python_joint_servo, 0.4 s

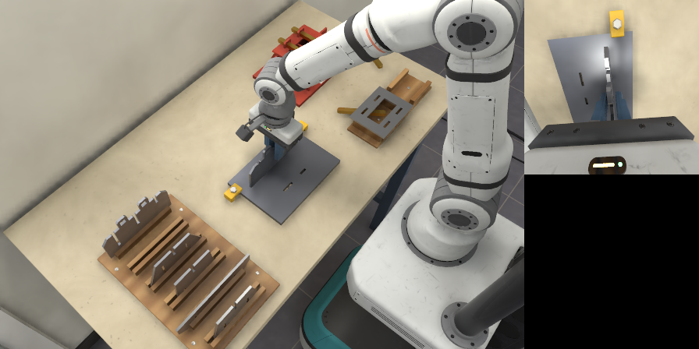R joints -15 12 126 0 42 -74, 443 104 62, 0 0 -100, 100 -1 0, 15. Torso joints 435. Camera 71 586 928, 35 -41 -85, -76 -64 0
arm.servo_j([-0.263, 0.218, 2.198, 0.007, 0.727, -1.298])
arm.gripper.move(0.015)
torso.move(0.435)

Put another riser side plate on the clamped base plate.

arm.servo_j([-0.263, 0.218, 2.198, 0.007, 0.728, -1.298])
arm.gripper.move(0.026)
